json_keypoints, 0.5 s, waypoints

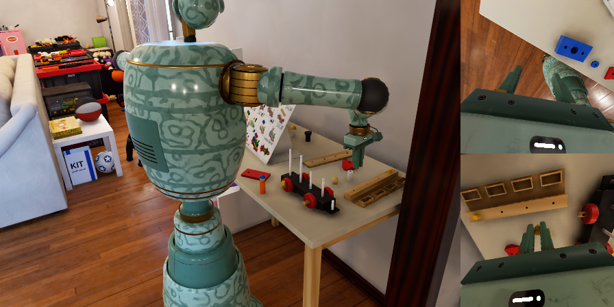R 478 -361 107, 1 -5 -100, -99 12 -1, 13. L 319 373 181, 0 0 -100, 1 -100 0, 62. Base. Camera -612 -880 711, 61 67 -43, 72 -69 -6
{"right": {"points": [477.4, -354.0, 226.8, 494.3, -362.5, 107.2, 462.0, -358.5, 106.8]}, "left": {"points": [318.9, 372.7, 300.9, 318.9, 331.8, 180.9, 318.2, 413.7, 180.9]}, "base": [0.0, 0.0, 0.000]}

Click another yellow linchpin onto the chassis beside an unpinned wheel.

{"right": {"points": [401.7, -337.3, 216.2, 410.6, -331.1, 96.3, 397.5, -346.1, 96.2]}, "left": {"points": [319.1, 372.4, 301.3, 319.1, 331.6, 181.3, 318.5, 413.4, 181.3]}}
